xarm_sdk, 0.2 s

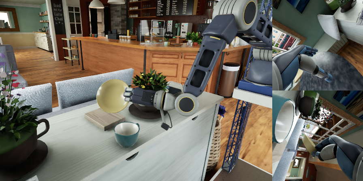R 785 -425 156, -11 -94 -33, 86 -26 44, 0, tips 11 34 104, 17 45 105, 4 44 105, -10 48 101. L 599 87 380, 0 0 -100, -100 0 0, 81, tips 13 10 103, 18 -89 104, 3 -89 105, -11 -90 102. Camera 1159 29 408, -63 -69 -35, -74 67 2
right.set_servo_cartesian([785.2, -424.6, 155.6, 126.7, 56.7, 25.1])
right.set_gripper_position(0)
right.move_thumb(11.3, 33.6, 103.7)
right.move_index(16.9, 44.8, 104.8)
right.move_middle(3.8, 44.3, 105.1)
right.move_ring(-10.2, 48.1, 100.7)
left.set_servo_cartesian([598.7, 87.1, 379.8, 179.9, 0.0, -90.1])
left.set_gripper_position(850)
left.move_thumb(12.6, 10.3, 103.3)
left.move_index(17.8, -89.0, 104.3)
left.move_middle(3.4, -89.5, 105.3)
left.move_ring(-10.6, -90.1, 102.1)

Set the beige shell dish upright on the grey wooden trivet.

right.set_servo_cartesian([785.8, -438.7, 154.3, 128.2, 48.3, 24.2])
right.move_thumb(13.8, 58.5, 91.7)
right.move_index(16.4, 30.9, 98.3)
right.move_middle(3.9, 40.4, 103.2)
right.move_ring(-9.5, 40.8, 96.8)
left.set_servo_cartesian([598.7, 87.2, 379.7, 180.0, 0.0, -90.0])
